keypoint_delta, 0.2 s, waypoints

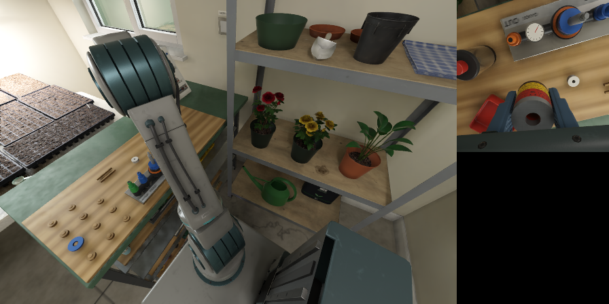R -321 433 539, 1 100 0, -62 0 -78, 41. Base. Camera 1459, 0 75 67, 100 0 0

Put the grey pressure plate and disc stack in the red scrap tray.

R480510599475500471525500533
